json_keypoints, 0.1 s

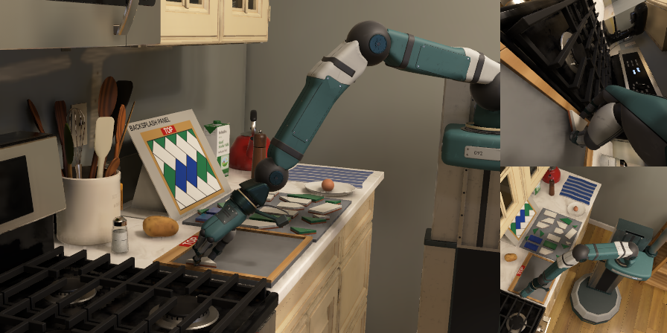R 414 -583 36, -20 -44 -88, 91 -42 0, 17, tips 15 24 124, 15 68 126, 6 44 66. Base. Camera 1760 -82 540, -94 -28 -20, -29 96 3
{"arm": {"points": [438.6, -530.6, 140.7, 397.5, -575.4, 35.7, 430.9, -591.0, 35.8], "thumb": [14.8, 24.4, 124.2], "index": [15.1, 68.2, 125.8], "middle": [6.4, 44.4, 66.2]}, "base": [0.0, 0.0, 0.000]}

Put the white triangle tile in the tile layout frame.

{"arm": {"points": [438.6, -530.1, 139.8, 403.9, -578.0, 34.8, 423.6, -587.3, 34.8], "thumb": [14.9, 28.4, 123.8], "index": [15.4, 64.2, 125.3], "middle": [6.4, 44.4, 66.4]}}
